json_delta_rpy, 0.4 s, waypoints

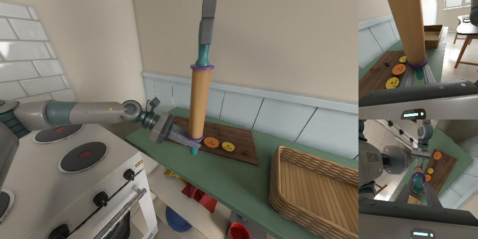R 483 -44 428, 1 0 -100, 99 -11 1, 42. L 485 -48 106, -12 -90 -42, -99 13 0, 25. Base. Head 2 31. Camera 145 5 411, 85 3 -52, 4 -100 0

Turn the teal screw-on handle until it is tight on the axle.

{"right": {"position": {"x": 0.1, "y": -2.0, "z": 0.0}, "rotation": {"roll": 0.0, "pitch": 0.1, "yaw": 61.0}}, "left": {"position": {"x": 0.2, "y": -0.6, "z": 1.6}, "rotation": {"roll": -0.1, "pitch": 0.0, "yaw": 0.0}, "grip": 0.00}, "base": {"forward": 0.2, "left": -0.1, "turn_left": 0.0}}
